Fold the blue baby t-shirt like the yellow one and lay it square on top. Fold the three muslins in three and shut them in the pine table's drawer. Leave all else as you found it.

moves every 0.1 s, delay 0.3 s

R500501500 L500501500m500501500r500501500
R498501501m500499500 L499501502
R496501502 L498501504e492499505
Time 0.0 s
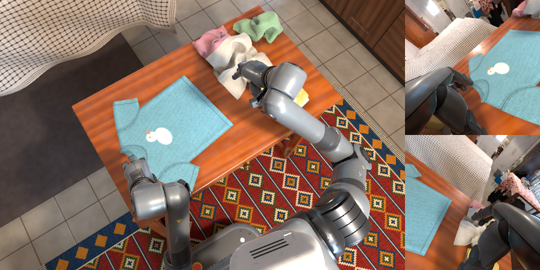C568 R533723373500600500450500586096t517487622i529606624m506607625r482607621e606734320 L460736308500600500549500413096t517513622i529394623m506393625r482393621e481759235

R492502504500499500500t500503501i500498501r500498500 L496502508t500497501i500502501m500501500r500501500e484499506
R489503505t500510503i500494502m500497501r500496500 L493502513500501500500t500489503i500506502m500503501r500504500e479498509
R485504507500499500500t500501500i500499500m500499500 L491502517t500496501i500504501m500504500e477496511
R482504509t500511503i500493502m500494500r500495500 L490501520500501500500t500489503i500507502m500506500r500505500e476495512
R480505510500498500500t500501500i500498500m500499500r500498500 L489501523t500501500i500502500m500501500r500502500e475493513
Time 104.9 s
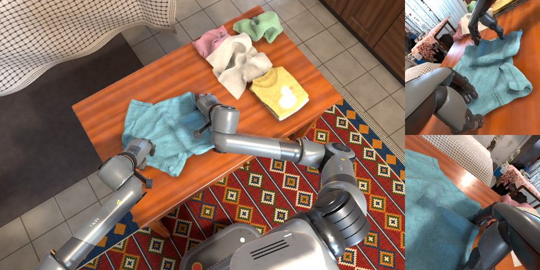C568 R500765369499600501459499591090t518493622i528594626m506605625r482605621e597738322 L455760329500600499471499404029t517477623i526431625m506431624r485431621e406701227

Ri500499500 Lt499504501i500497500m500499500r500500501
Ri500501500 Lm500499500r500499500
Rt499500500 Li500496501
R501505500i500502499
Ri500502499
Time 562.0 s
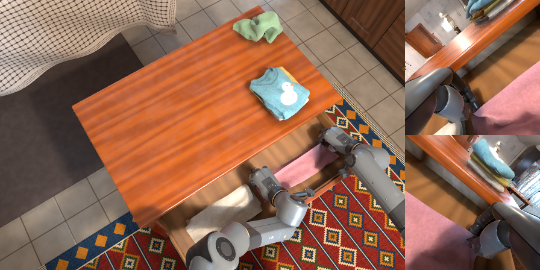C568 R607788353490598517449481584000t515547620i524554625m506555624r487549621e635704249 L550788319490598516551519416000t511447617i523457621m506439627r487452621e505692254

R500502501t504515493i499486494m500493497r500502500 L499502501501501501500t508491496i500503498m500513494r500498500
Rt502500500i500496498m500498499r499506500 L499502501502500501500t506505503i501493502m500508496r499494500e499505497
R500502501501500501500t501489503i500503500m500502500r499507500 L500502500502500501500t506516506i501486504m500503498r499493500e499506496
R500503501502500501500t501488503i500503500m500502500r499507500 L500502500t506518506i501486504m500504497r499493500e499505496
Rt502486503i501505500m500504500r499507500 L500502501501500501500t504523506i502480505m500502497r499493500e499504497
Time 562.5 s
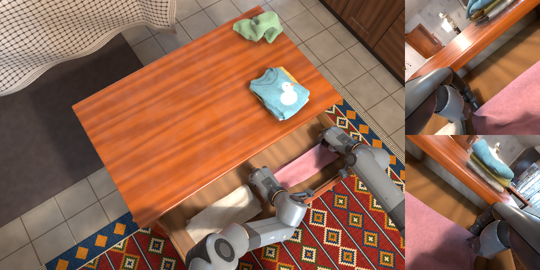C568 R607788354490598517449480584000t515547620i524554625m506555624r487549621e634703249 L550789319490598517550520416000t511447618i523457621m506439627r487451621e504693253

Rt501493501i500504500m500503500r500504500 L499502501t507524507i502479506m500504497r500497500e499504498
R500501501500500501500t500495500i500505500m500504500r500505500 Lt509529506i502475504m500500497r500495500e498503498
Rt500499500m500503500 Lt504509501i501494500m500497500
Lt499498499i500502499
Rt500498500i500502500m500503500r500502500 Lt498496499i500504499m500496501r500496500
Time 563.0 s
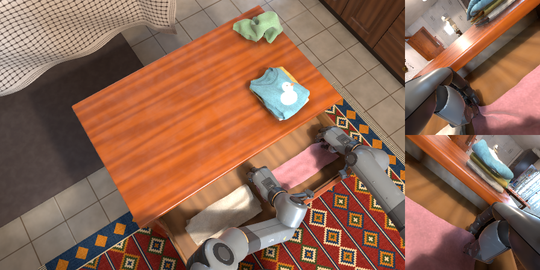C568 R607789354489597519450478583011t517532624i525560625m506560624r486560621e634704249 L549789319488597519550522416008t515465623i525440625m506441624r486441621e504696250

Ri500502500r500502500 L500501501e497502499
R500501501 L500500501t499499500r500498500e497503498
hold
Rt500498500i500502500m500502500r500502500 Lt500501500i500498500m500498500r500498500
R500501500t500498500 L500501500
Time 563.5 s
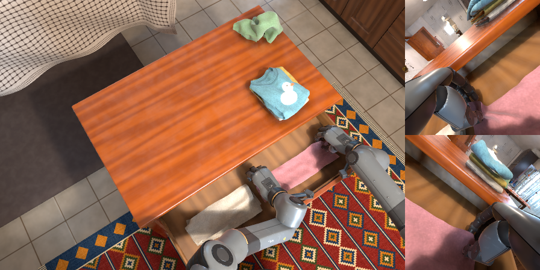C568 R607789354488597519450477583018t517530624i525564625m506564624r486564621e634704249 L549789320488597519550522416019t517472624i525435624m506437624r486436621e504697249

R500500500t500498500i500502500m500502500r500502500 L500500500t500502499m500497500r500498500
R501499500t500498500i500502500m500502500r500502500 L500499501i500499500
R501498501t500498500i500502500m500502500r500502500 L500498500t500502500i500498500m500498500r500498500
R501494501 L500494499
R501490500500500499500t500498500i500501500m500501500r500502500 L500490499t500502500m500499500r500498500
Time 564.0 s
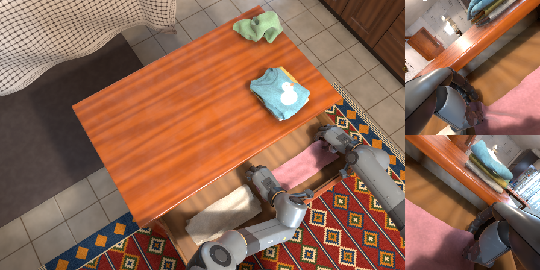C568 R606788354488597519450477583022t517528624i525566625m506566624r486566621e634703249 L549788320488597519550522416022t517472624i525433624m506434624r486433621e504698249

R501486500i500501500m500501500r500501500 L500486499499500500500t500501500m500499500
R500484500499500500500t500498500i500501500m500501500r500501500 L500484499t500502500i500499500m500498500r500499500
R501484500i500501500m500501500 L500484500499500499500t500501500m500499500
R501484499499500499500i500501500m500502500r500501500 L500485500t500502500i500498500m500499500r500499500
R501483499499500499500t500499500i500501500m500501500 L500483500499500499500t500501500m500499500
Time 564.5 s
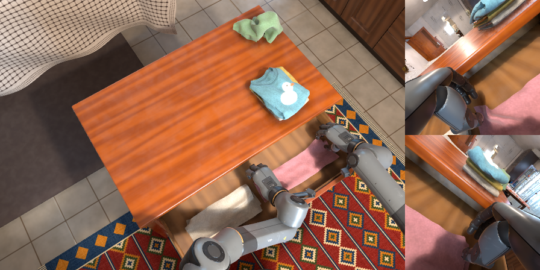C568 R607783354489598519449478583027t517525624i525568625m506568624r485569621e637703247 L549783319488598519550522416027t517475623i525432624m506432624r485431621e500696251

R500483500498500499500t500499500i500502500m500501500r500502500 L501482499498500499500t500501500r500499500
R500481500498500499500t500499500i500501500m500501500 L501481499498500499500t500501500m500499500r500499500e489488509
R500480500t500498500i500501500 L500481500498500499500i500499500m500499500r500499500
R500480499498500499500m500501500 L500480500498500499500t500501500r500499500
R501480499i500501500m500501500r500501500 L501480499498500499500t500501500m500499500r500499500
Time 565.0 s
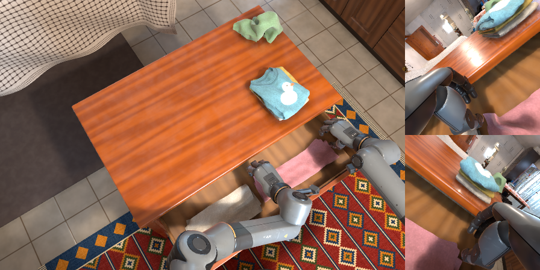C568 R607774354490598516449481584030t517524624i526570625m506570624r485570621e642702244 L549773319490598517550519416030t517477623i526430624m506430624r485430621e493692254

R500482500498500499500 L501482500
R500486499 L500486500499500500500
R500489500 L500490500499500500500
R500494500499500500500 L500494499499500499500
R500497500
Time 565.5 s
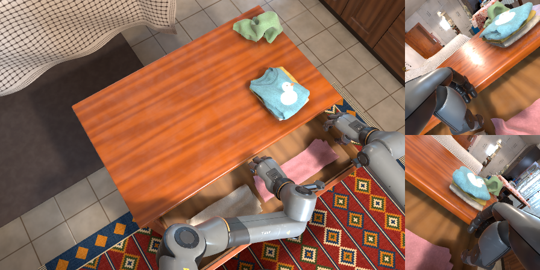C568 R608762353492599513449484585033t517522624i526572625m506572624r485572621e646699243 L550762318492599514551516415032t517478623i526429624m506429624r485428621e488687258

L500500500
hold
hold
R500498500 L499497499
R500493500500501500500t500499500i500501500m500501500r500501500 L498493499500501500500e494492504
R500488500501502500500 L496488498500502501500
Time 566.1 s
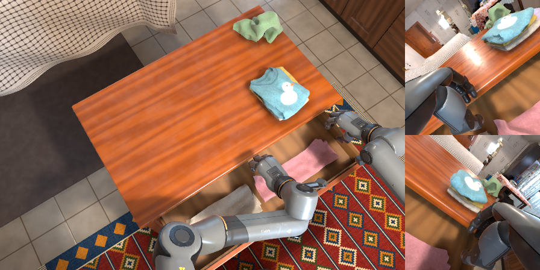C568 R608759353492599512449486585034t517522624i526572625m506572625r485572621e647698243 L550759318493599512551514415033t517478623i526429624m506428624r485428621e486686258

R500484499501503500500i500501500m500501500 L494483497500503501500
R500479498501505500500t500499500 L492477496501504500500
R501475498501506500500t500498500i500501500m500501500r500501500 L490473495501505500500
R501474498501506500500 L488472494500505501500e476483502
R501475497501506501500i500502500m500502500r500502500 L487473494500505501500e476481501
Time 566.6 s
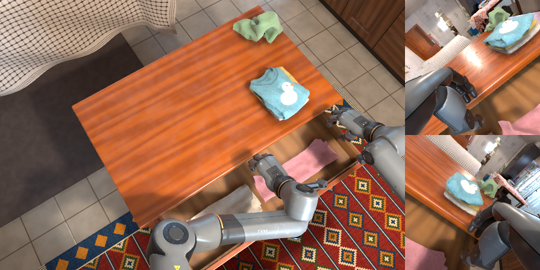C568 R608753353493599513451485586035t517521624i526573625m506573625r485573621e649698242 L548753318492599513548515414033t517478623i526429624m506428624r485428621e482683259

R502477497500507501500i500501500 L485474493501505501500e476483499
R503478497500507500500t500499500i500501500 L484475493501505501500e474483497
R503481496501507500500i500501500m500501500 L484478493500506500500
R503482497501508500500t500498500i500502500m500501500r500501500 L483479492500506500500
R503484497501508500500 L481480492501506501500
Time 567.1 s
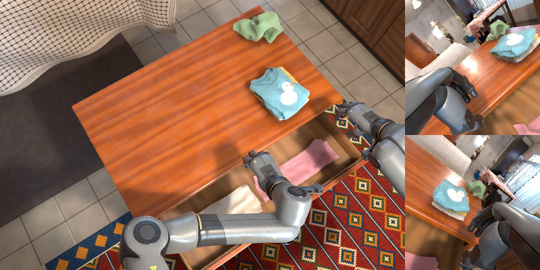C568 R609739352493599516463483591039t516520624i526574625m506575625r485575621e651697238 L541737314493599515539517410033t517478623i526429624m506428624r485428621e469675260

R505484496501508500500t500498500m500501500r500502500 L480481492501506501500
R507486496501509500500i500501500m500501500 L479482491500506500500e474481487
R509486497501509500500t500498500i500501500m500502500r500502500 L477482491500506500500e472479484
R510486496500509500500i500501500 L476483491501506500500e473481481
R511487496500510500500i500502500m500502500 L474484490501506500500e473482477
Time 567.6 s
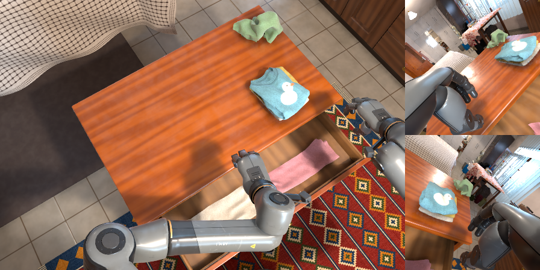C568 R611729350496598518477482595042t516518624i526576625m506576625r485576621e652698235 L531725310494598518529518406033t517478623i526429624m506428624r485428621e454667255

R512488496501511500500 L472485490500506501500e471479473
R512490496501511500500t501498500m500501500r500502500 L472486490500506500500
R514491496501510500500i500501500m500501500 L472487490501506500500
R514492496500510500500i500501500m500501500 L472489490501505500500
R512494497500509500500t500499500 L475491491500505500500
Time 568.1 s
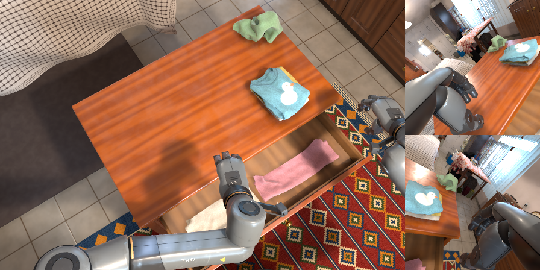C568 R617721348499598520495480598046t516516624i526578625m506578625r485578621e652699233 L517715305496598519517520403033t517478623i526429624m506428624r485428621e438656243

R510497497501508499500i500501500m500501500e502498499 L479494493500504501500
R507499498500506499500 L485497495500503501500
R505500499500503500500 L490499497500502500500
R503501500500502500500 L495500499
hold
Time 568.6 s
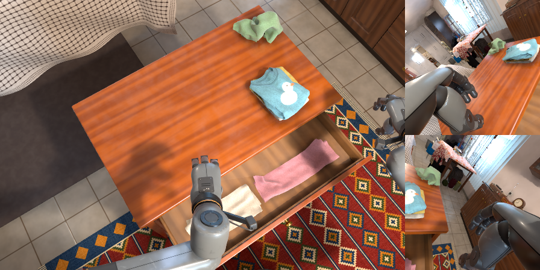C568 R624716346503598521513479597049t517514624i526579625m506580625r484580621e653700231 L504709300498598521508521402033t517478623i526429624m506428624r485428621e427647226

L500501500
hold
B501500500
B508500497
B522500492
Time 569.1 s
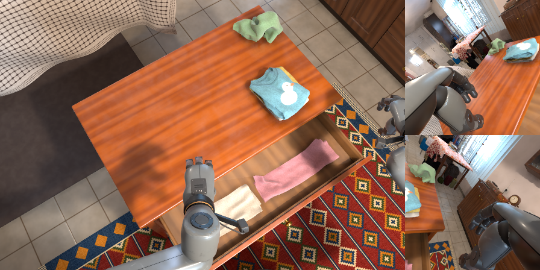C568 R625716346504598521516479596050t517514624i527580625m506580625r484580621e653700231 L501708300498598521506521402033t517478623i526429624m506428624r485428621e426646222

B537499482
B548498471
R501505505 L501504506 B554497469
B555497471
B551497475
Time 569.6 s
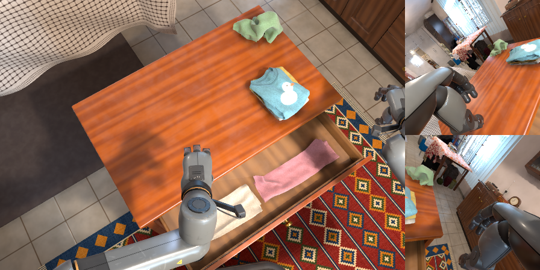C568 R625715355504598521517478596050t517514624i527580625m506580625r484580621e651700240 L500708311499598521505521402033t517478623i526429624m506428624r485428621e424646231

B542497480
B528498487
R499499498 B513498495
L500499495 B505498506
B505498521
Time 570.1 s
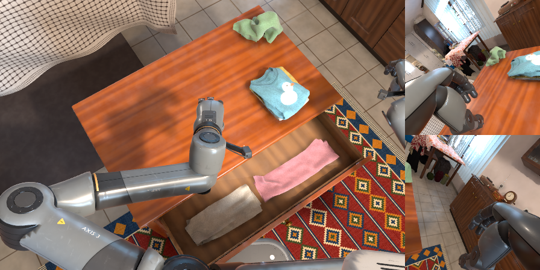C568 R636717377506598520525479595050t517514624i527580625m506580625r484580621e652700258 L508709343500598520497520402033t517478623i526429624m506428624r485428621e426646269

R499500499 B509498538
R497503504 L497503503 B514499552
B518499562
R498502502500499500500 L498502501 B520499569
B521500574
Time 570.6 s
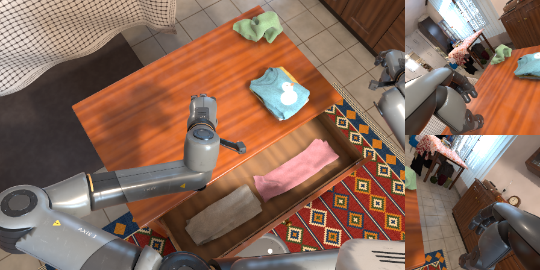C568 R626716385504598521519479596050t517514624i527580625m506580625r484580621e650700268 L500708343499598521503521402033t517478623i526429624m506428624r485428621e423646270

R500499498500500500500 B521500578
B521500576
B520500571
B518500564
B514500553
